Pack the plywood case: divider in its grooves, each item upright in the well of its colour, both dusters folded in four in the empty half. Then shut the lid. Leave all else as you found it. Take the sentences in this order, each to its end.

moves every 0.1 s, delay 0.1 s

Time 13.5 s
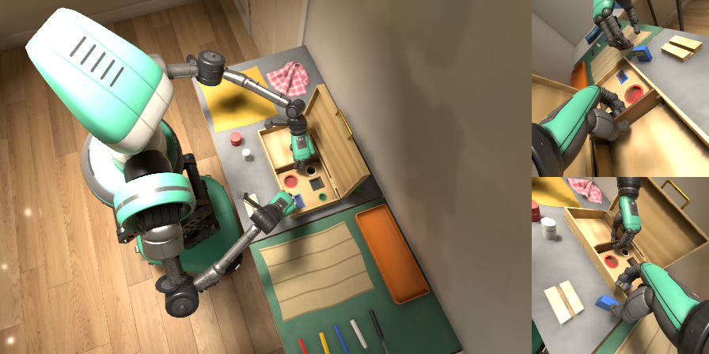C567 R512783338494600506566500575036t515521624i524572625m506572625r490540566l479539560e440762265 L531792385502600497475504597014t516467624i524438625m507439625r490458557l478459552e454738450

Lr500503504l501502504
Lr500502503l500500504
L499497500r500501503
L495486501l501500502e499492508
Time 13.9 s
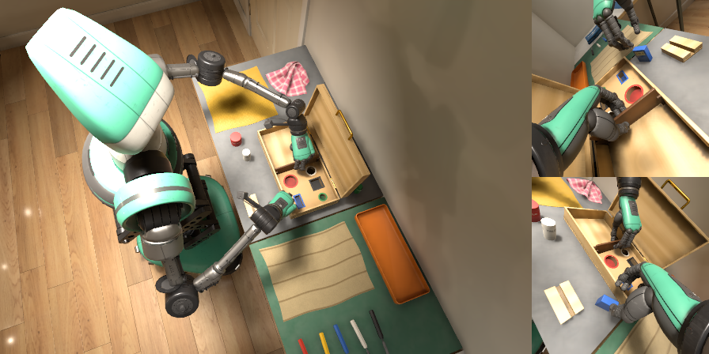C567 R512783338494600506566500575036t515521624i524572625m506572625r490540566l479539560e440762265 L531792385502600497475504597016t516469625i524438625m507438626r490461562l479461557e454737450

L489475502500501500500t499503500i500498500m500497500r500500502l501500501e497488516
L476472507500502501500t499508500i500492500m499492500r500499502
L462476513501503501500t500513500i500487500m499487500
L456484520501504500500t500516500i500484500m500484500
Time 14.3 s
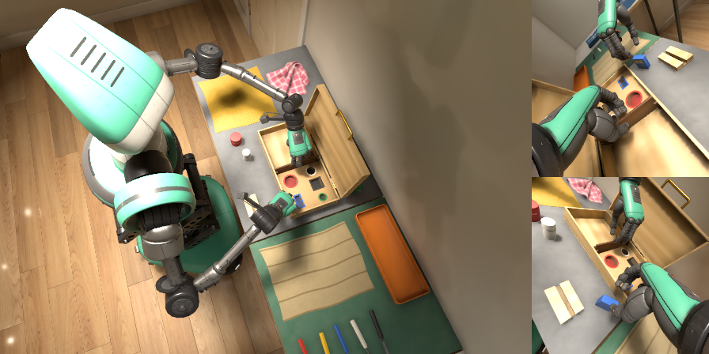C567 R512783338493600506566500575036t515521624i524572625m506572625r490540566l479539560e440763265 L526784387502600497477504597022t515472625i524435625m507434626r490461565l479461559e452734456

L453495524501504501500t500516500i500485500m500485500
L453501525501504502500
L454504525500504501500
L454505526500504501500e460495527
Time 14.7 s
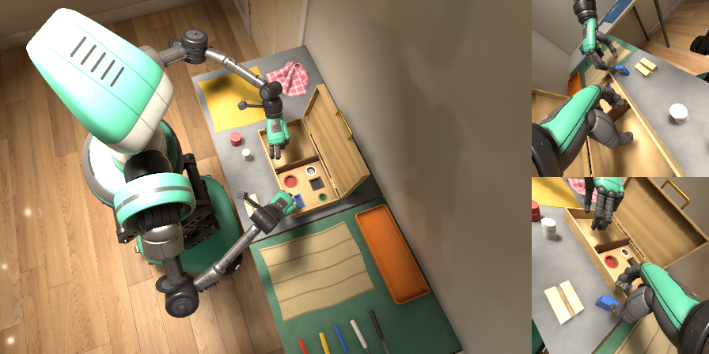C567 R512783338494600506566500575036t515521624i524572625m506572625r490540566l479539560e440763265 L506780396502600498482502598059t515490625i524416625m506416626r490460566l479461559e438733471

L453505526501504501500
L453506526501504501500
L455507525501504501500
L461506522501504502500
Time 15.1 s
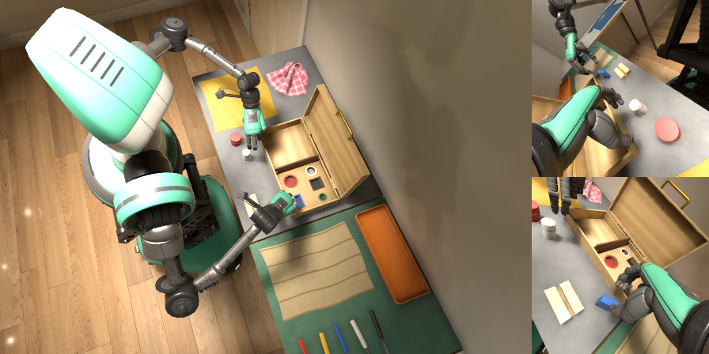C567 R512783338494600506566500575036t515521624i524572625m506572625r490540566l479539560e440762265 L486782407501600499488501599062t515492625i524415625m506415626r490460566l479461559e419731482

L470505517
L483503510500501501500
hold
hold
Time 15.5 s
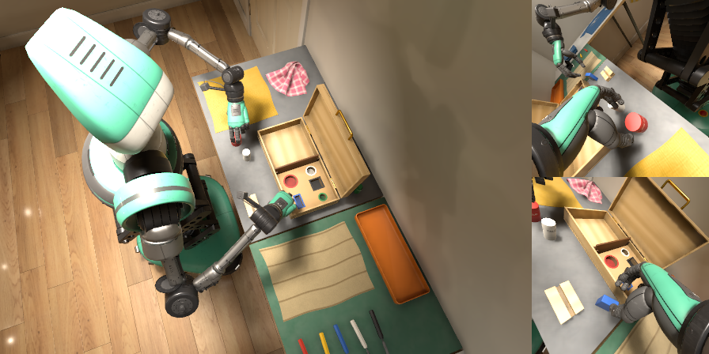C567 R512783338494600506566500575036t515521624i524572625m506572625r490540566l479539560e440762265 L473784415500600500491500600062t515492625i524415625m506415626r490460566l479461559e406727487

hold
R499509499500501500500t500502500i500497500m500498500 L500507500i499501500
R498518497t500503500i500499500m500499500 L500515500t500495499i499503500m500503499r500500499
R497522497t501508499i500496499m500497499r500500498l500500498 L500519500t500498500i500501500m500501500r500500501
